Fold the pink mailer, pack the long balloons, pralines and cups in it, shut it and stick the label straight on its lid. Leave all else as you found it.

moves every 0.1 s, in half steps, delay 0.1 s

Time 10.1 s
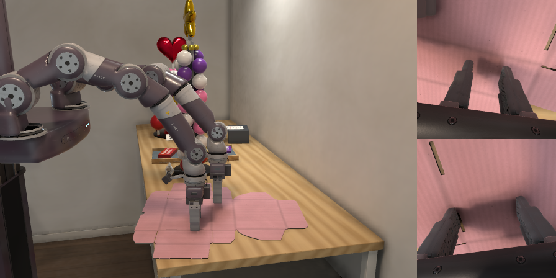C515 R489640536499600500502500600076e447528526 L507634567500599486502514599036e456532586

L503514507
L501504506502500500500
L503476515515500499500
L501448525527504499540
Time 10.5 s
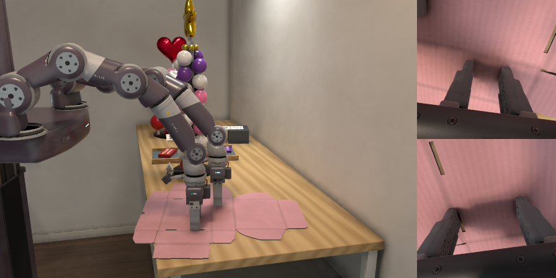C515 R489640536499600500502500600076e447528526 L507636568500599488502512599036e457535587

L492430529521522496540
L483426525507542493540
L474440519502550492519
L467460512502552492500
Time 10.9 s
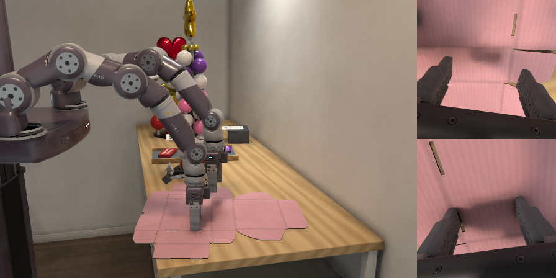C515 R489640536499600500502500600076e447528526 L505622574504600498523501597094e455519586

L454480505501552494500
L439494498503552495500
L424504493504550493500
L412510491502550492500
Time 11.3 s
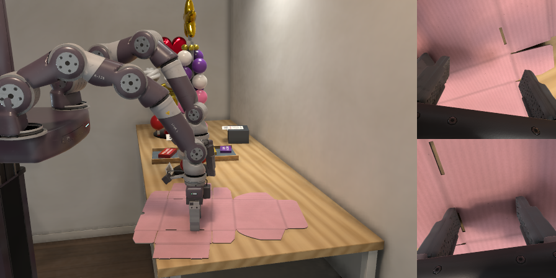C515 R489640536499600500502500600076e447528526 L493618575510600497559496581094e451505586

L408512490502550492500
L408512490504550493500
L412514491505550493500
L418514490504548493500
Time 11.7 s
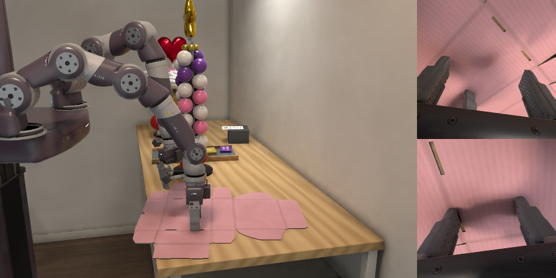C515 R489640536499600500502500600076e447528526 L473621572515599495585490552094e446498582

L431520488504548493500
L443530491504550491500
L451546492504550491500
L455558491504548491500
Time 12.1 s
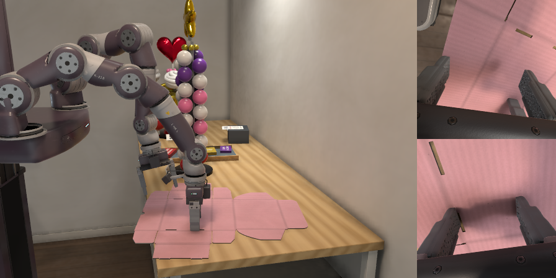C515 R489640536499600500502500600076e447528526 L458626570520598492597482517094e444500577

L473540493503530495500
L490514498502510498500
L500502500500502500500
hold
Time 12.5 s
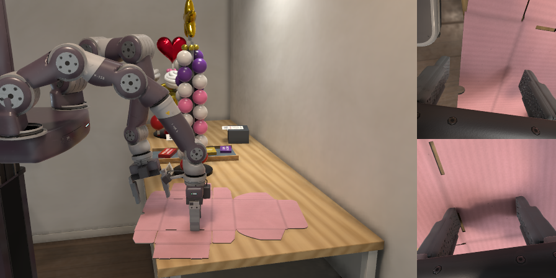C515 R489640536499600500502500600076e447528526 L453633569522597490598478498094e445508573

L502500500
L502502498
L509520494
L517540487
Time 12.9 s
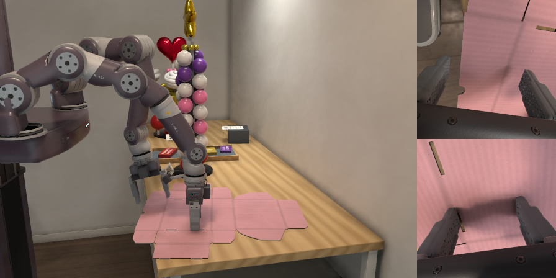C515 R489640536499600500502500600076e447528526 L453634569522597489598478499094e445509573

L522532490
L525510497
L520486500
L515470499
